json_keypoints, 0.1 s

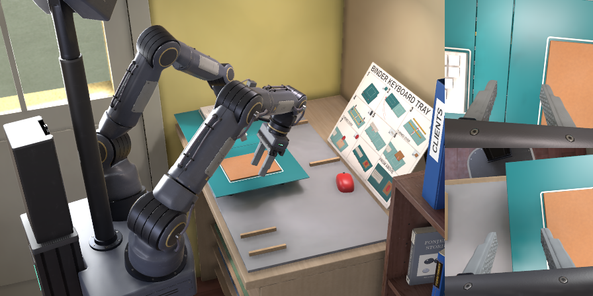R 459 27 124, -46 7 -89, 17 99 -1, 55. L 509 243 121, 24 -4 -97, -17 -99 0, 55. Base. Camera -270 -1340 1111, 35 78 -51, 90 -44 -6
{"right": {"points": [513.9, 18.7, 230.1, 452.9, -9.6, 123.8, 465.6, 64.5, 123.4]}, "left": {"points": [479.7, 248.3, 237.7, 502.7, 206.7, 121.3, 515.1, 280.3, 121.4]}, "base": [0.0, 0.0, 0.000]}

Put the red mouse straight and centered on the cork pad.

{"right": {"points": [514.2, 18.5, 243.4, 452.9, -10.0, 137.3, 465.6, 64.1, 136.8]}, "left": {"points": [481.0, 248.8, 251.2, 503.7, 207.2, 134.7, 516.1, 280.9, 134.8]}}
